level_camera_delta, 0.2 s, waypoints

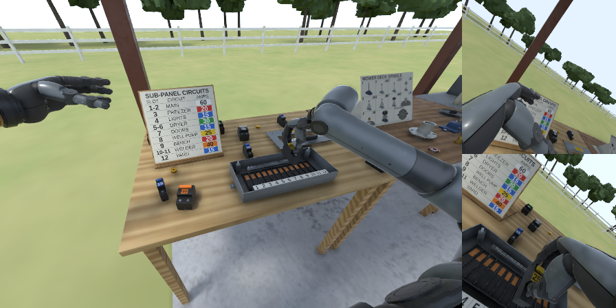R 222 349 504, 0 100 0, -28 0 96, 34, tips 17 20 124, 26 70 125, 6 70 124, -13 42 56. L -292 125 384, 85 27 46, 47 5 -88, 96, tips 17 13 122, 29 -106 124, 6 -107 125, -18 -107 121. Base. Camera 496, 0 61 79, 100 0 0

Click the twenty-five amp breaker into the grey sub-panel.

R516502502500500500485t504532490i498480494m500486495r500500500 L500500500
